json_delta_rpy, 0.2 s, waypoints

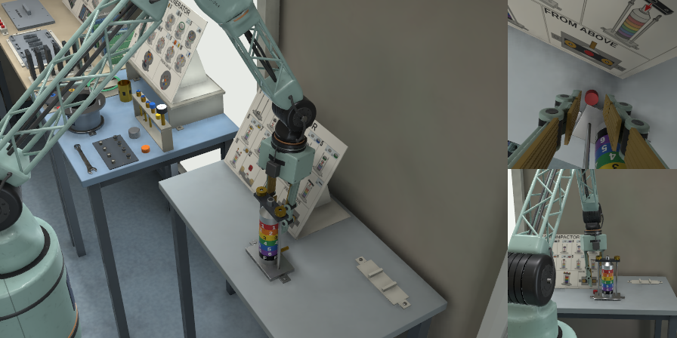R 686 -162 914, -15 -5 -99, 30 -95 0, 36. Camera 6 -1200 2047, 40 68 -61, 86 -51 0

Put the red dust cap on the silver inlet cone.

{"arm": {"position": {"x": 0.0, "y": 0.0, "z": -12.0}}}
